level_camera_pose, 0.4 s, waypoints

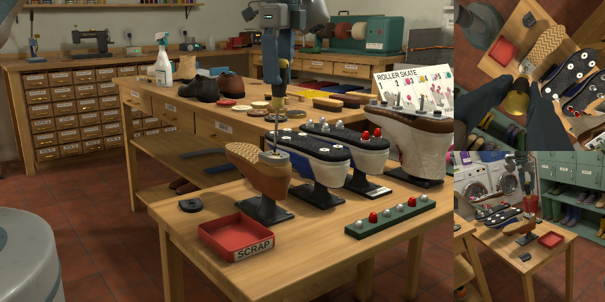R 112 124 870, 0 100 0, 56 0 83, 31. Camera 447, -1 31 95, 100 3 0
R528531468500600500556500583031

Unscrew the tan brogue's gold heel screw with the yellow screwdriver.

R524532469500600500462500592023
